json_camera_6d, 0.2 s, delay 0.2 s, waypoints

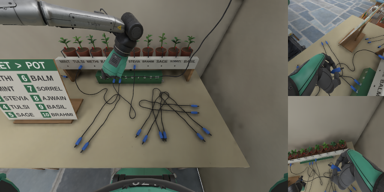R 229 -339 288, -72 56 41, 33 -24 91, 2, tips 19 33 107, 18 55 109, 7 46 63, -10 44 55, -22 42 51. L -153 -110 460, -27 10 96, 48 -85 23, 2, tips 18 -35 106, 18 -59 108, 6 -46 62, -10 -43 56, -22 -42 50. Base. Head 0 43. Camera 492, 0 -64 -77
{"right": {"position": [0.229, -0.339, 0.288], "rotation": [-0.612, -0.790, 0.013, 0.331, -0.241, 0.912], "gripper": 0.002, "thumb": [0.019, 0.033, 0.107], "index": [0.018, 0.055, 0.109], "middle": [0.007, 0.046, 0.063], "ring": [-0.010, 0.044, 0.055], "little": [-0.022, 0.042, 0.051]}, "left": {"position": [-0.153, -0.110, 0.460], "rotation": [-0.834, -0.522, -0.179, 0.482, -0.847, 0.226], "gripper": 0.002, "thumb": [0.018, -0.035, 0.106], "index": [0.018, -0.059, 0.108], "middle": [0.006, -0.046, 0.062], "ring": [-0.010, -0.043, 0.056], "little": [-0.022, -0.042, 0.050]}, "base": [0.000, 0.000, 0.000], "head": [0.001, 0.750]}

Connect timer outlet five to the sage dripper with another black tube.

{"right": {"position": [0.223, -0.335, 0.293], "rotation": [-0.613, -0.790, 0.007, 0.330, -0.248, 0.911], "gripper": 0.000, "thumb": [0.020, 0.044, 0.101], "index": [0.020, 0.045, 0.103], "middle": [0.007, 0.046, 0.063], "ring": [-0.010, 0.043, 0.056], "little": [-0.022, 0.042, 0.051]}, "left": {"position": [-0.151, -0.106, 0.473], "rotation": [-0.836, -0.520, -0.177, 0.479, -0.848, 0.228], "gripper": 0.000, "thumb": [0.019, -0.044, 0.102], "index": [0.020, -0.051, 0.104], "middle": [0.007, -0.045, 0.063], "ring": [-0.010, -0.042, 0.056], "little": [-0.022, -0.042, 0.051]}, "base": [0.000, 0.000, 0.001], "head": [0.000, 0.749]}
